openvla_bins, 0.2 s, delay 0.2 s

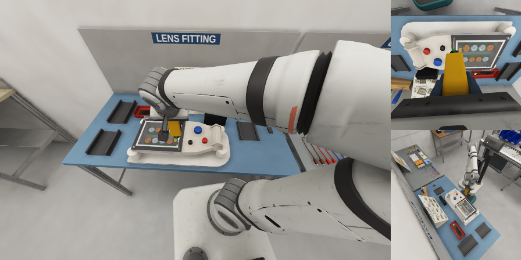R -79 -33 497, -1 25 97, -100 2 -2, 42. Base. Head -8 51. Camera 641, 0 -63 -78

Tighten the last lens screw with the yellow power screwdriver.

128 130 131 128 128 128 74 128 128 128 128 128
